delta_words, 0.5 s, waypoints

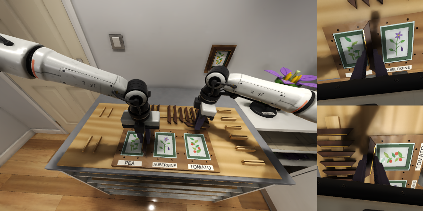R 191 426 315, 0 100 0, -21 0 -98, 19. L -60 434 241, 1 100 1, 100 -1 -5, 19. Base. Head 3 43. Camera 500, 0 68 73, 100 0 0

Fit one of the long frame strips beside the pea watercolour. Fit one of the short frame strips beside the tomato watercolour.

R left 13 down 18 near 11 ccw 9 close 11 L left 2 down 9 near 3 tipaway 0 close 10 B500500500
